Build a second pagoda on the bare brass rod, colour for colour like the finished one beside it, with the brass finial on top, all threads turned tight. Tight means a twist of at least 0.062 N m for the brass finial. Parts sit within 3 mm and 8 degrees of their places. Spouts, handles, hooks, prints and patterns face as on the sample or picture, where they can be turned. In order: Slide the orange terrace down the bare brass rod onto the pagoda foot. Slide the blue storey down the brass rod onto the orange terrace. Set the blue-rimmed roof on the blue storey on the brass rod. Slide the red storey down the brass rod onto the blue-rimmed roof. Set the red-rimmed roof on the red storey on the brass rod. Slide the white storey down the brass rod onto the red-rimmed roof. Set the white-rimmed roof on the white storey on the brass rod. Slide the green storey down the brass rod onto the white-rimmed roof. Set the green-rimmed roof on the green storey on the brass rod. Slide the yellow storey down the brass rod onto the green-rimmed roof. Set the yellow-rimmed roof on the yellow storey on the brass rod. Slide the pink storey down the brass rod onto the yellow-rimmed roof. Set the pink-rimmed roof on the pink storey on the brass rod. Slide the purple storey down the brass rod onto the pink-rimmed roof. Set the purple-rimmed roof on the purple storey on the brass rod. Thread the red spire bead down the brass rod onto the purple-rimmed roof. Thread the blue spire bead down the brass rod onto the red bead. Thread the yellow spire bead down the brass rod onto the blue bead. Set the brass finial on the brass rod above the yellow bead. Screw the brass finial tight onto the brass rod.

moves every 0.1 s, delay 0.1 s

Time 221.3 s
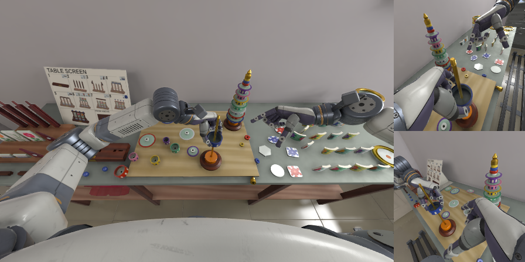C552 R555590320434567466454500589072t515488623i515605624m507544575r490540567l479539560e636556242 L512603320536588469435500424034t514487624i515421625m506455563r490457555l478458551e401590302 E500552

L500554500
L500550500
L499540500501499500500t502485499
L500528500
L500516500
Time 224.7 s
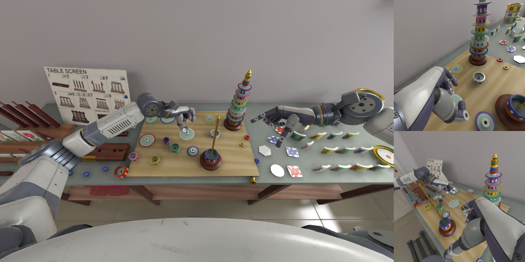C552 R555590320434567466454500589072t515488623i515605624m507544575r490540567l479539560e636556242 L488620351542588477452499412023t516480606i516426607m506457574r490460566l478461559e389590294 E500552

L466507547501487500500i500499500
L463510543501487500500t500501500e498496501
L460514540500487500500
L458517536500488500500
L457520533500488500500
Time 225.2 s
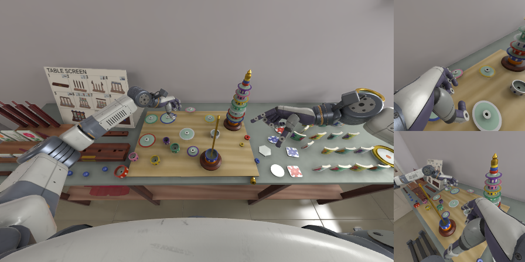C552 R555590320434567466454500589072t515488623i515605624m507544575r490540567l479539560e636556242 L469624377546588487474500403023t516480606i517426607m506456574r490460567l478461560e389588295 E500552

L461523528501489501500r500500499
L470528521501491501500
L482530513500495501500
L492525506500498500500
L498516502
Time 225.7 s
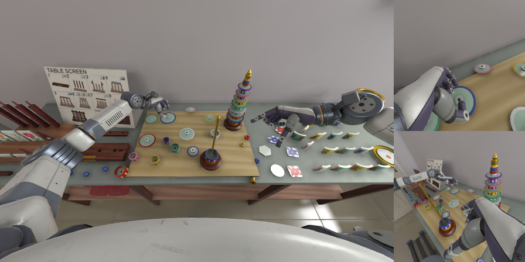C552 R555590320434567466454500589072t515488623i515605624m507544575r490540567l479539560e636556242 L453636390547588494490499401023t516480606i517426607m506456575r490460566l478461560e390591294 E500552

hold
L500502500
hold
hold
hold
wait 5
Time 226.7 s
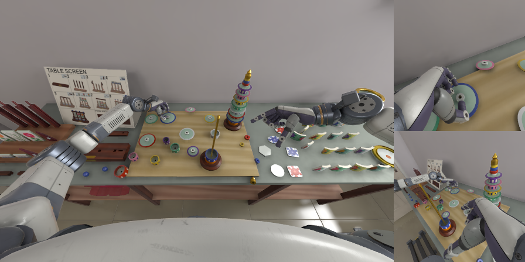C552 R555590320434567466454500589072t515488623i515605624m507544575r490540567l479539560e636556242 L452640390547588495490500401023t516480606i517426607m506456575r490460566l478461560e391592294 E500552

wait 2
L500505500t500499500
L500510500t500498500i500503500m500500499l501500499
L500515500t500497500m500500499
L500515500t500498500l500500499
L500512500t500496500i500504500m500500501
L501508500t501497500i501505500m500500501
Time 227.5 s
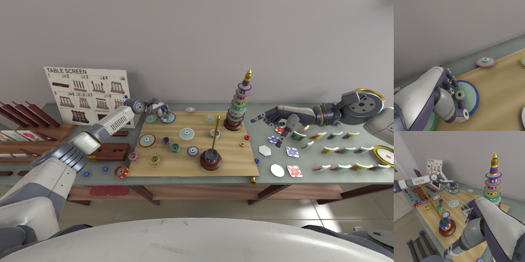C552 R555590320434567466454500589072t515488623i515605624m507544575r490540567l479539560e636556242 L452645390547588495490500401020t517477606i517429607m506456574r490460566l479461559e393594293 E500552

Lt501497500l500500501
Lt501498500i501504500
Lt500498500i500504500
Lt500497500i500504500
Lt500497500i500504500
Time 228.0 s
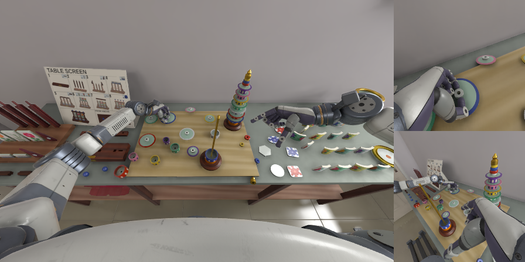C552 R555590320434567466454500589072t515488623i515605624m507544575r490540567l479539560e636556242 L452647390547588495490500401012t518473606i518436607m506456574r490460566l478461560e393595293 E500552

Lt500496500i500502500
Lt500499500l501500499
L500501500t500497498i501504498m500500497r500500498l501500498
Lt500494497i501507496r500500497l501500497
Lm500500497r500500497
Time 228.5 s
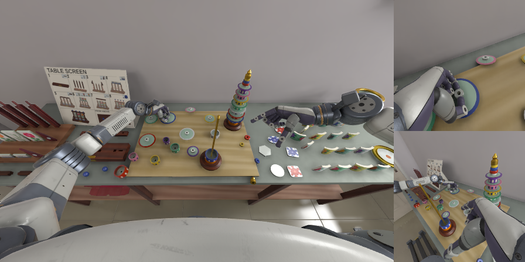C552 R555590320434567466454500589072t515488623i515605624m507544575r490540567l479539560e636556242 L452647390547588495490500401008t518470606i518438608m506456574r490460565l479461559e393595293 E500552

Lt500496498i501506497m500500497r500500497l500500497
Lt500499499i501504498m500500497r500500497
L500498500i501503499m500500497r500500497l500500498
L500491500m500500497l500499498
L502481498m500500497r500499498e492490501
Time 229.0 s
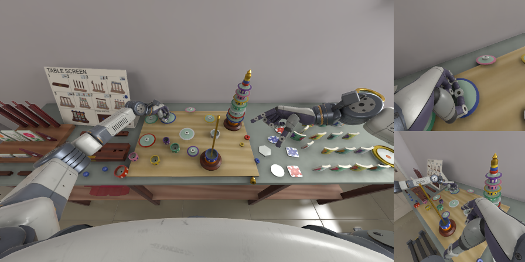C552 R555590320434567466454500589072t515488623i515605624m507544575r490540567l479539560e636556242 L452647390547588495490500401008t518470606i518437608m506456569r490460560l479460555e393595293 E500552

L507469493500501500500t500498499i500505498l500499498
L514461485500504500500
L520456477500506500500t500497499i501506498m500499499r499499499
L525456471500507500500t500496498m500499498l500499499
L527457469500508500500t500495498i501507497r500499499
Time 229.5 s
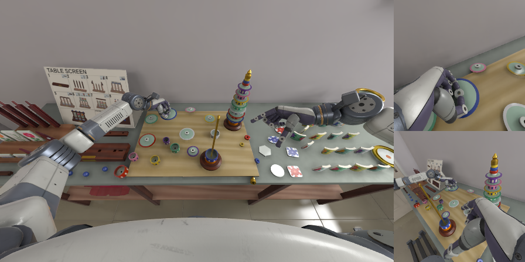C552 R555590320434567466454500589072t515488623i515605624m507544575r490540567l479539560e636556242 L457632385547588493486500401008t518470606i518438608m506456565r490459558l478459553e388590293 E500552

L528456469500508500500t500494497i501508496r500499499
L529456468499508499500m500500499r500499499l500500499
L528456468499508500500t501493497i502509496r500499499
L528456468499509500500r500499499e498484507
L528456469500508500500
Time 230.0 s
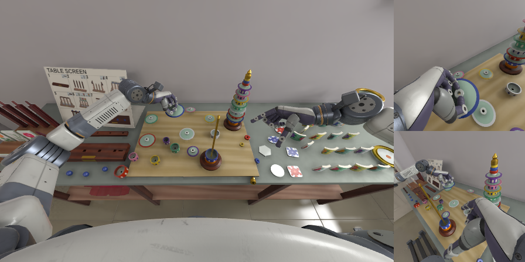C552 R555590320434567466454500589072t515488623i515605624m507544575r490540567l479539560e636556242 L469613371546588488475500403008t518470607i518438608m506455563r490458557l478458551e385584293 E500552

L528456469500508499500t500493496
L528457469500508499500
L528456469499508500500
L528456468499508500500
L528456468500508500500
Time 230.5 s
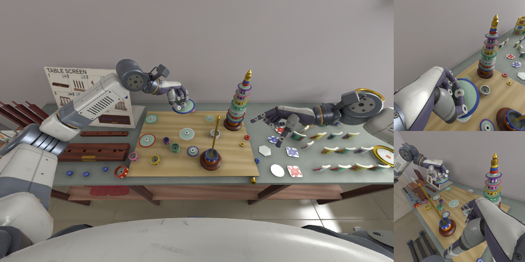C552 R555590320434567466454500589072t515488623i515605624m507544575r490540567l479539560e636556242 L482592355544588482462500408008t518470607i518438608m506455563r490457556l478458551e387577298 E500552

L528457468500508500500
L529457469500508500500e519477520
L531461466499508500500e522478520
L534471462500506500500e522481518
L535483460
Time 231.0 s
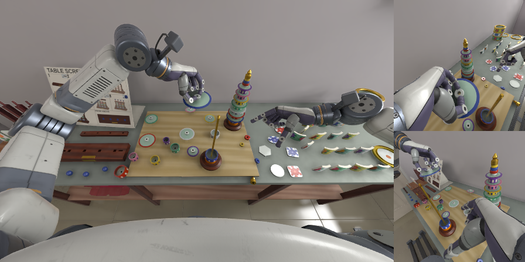C552 R555590320434567466454500589072t515488623i515605624m507544575r490540567l479539560e636556242 L498568337540588476449500414008t518470607i518438608m506455563r490457556l478458551e395567308 E500552

L535494460500502500500
L529502467
L517510480
L507511492
L501508498
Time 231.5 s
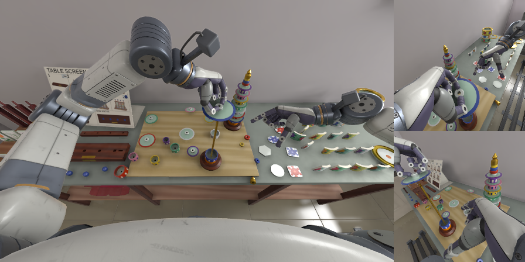C552 R555590320434567466454500589072t515488623i515605624m507544575r490540567l479539560e636556242 L512566320539588474446500416008t518470607i518438608m506455563r490457556l478458551e406563314 E500552

hold
L500500500
hold
hold
hold
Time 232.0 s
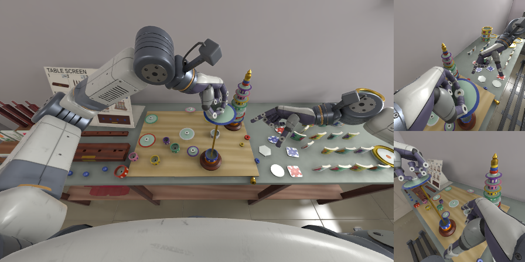C552 R555590320434567466454500589072t515488623i515605624m507544575r490540567l479539560e636556242 L513568319539588474446500416008t518470607i518438608m506455563r490457556l478458551e406564314 E500552

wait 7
L499504500
L499509500
L499514500
L500518500
L500525500
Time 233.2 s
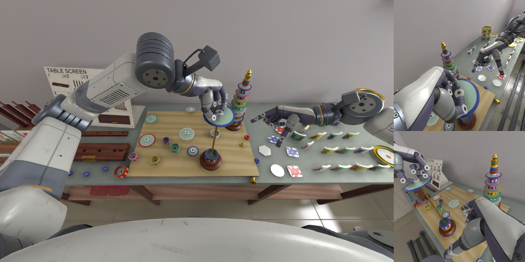C552 R555590320434567466454500589072t515488623i515605624m507544575r490540567l479539560e636556242 L513571320539588474446500416008t518470607i518438608m506455563r490457556l478458551e405566313 E500552

L500533500
L500543500
L500551500
L500556500
L500557500e491530482
